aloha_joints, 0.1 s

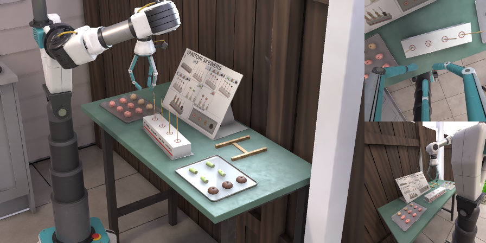R joints 121 40 -117 124 -74 73 27, 352 -94 238, 0 0 -100, -67 -74 0, 40, tips 0 -27 199, 23 13 200, -23 13 199. Torso joints 471. Base. Camera -357 -2137 1156, 35 82 -45, 92 -40 -1
[2.106, 0.705, -2.044, 2.157, -1.288, 1.276, 0.472, 0.23, 0.000, -0.027, 0.199, 0.023, 0.013, 0.200, -0.023, 0.013, 0.199, 0.471, 0.000, 0.000, 0.000]

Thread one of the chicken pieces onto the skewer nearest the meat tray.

[2.089, 0.660, -2.029, 2.134, -1.284, 1.268, 0.451, 0.23, 0.000, -0.027, 0.199, 0.023, 0.013, 0.200, -0.023, 0.013, 0.199, 0.471, 0.000, 0.000, 0.000]
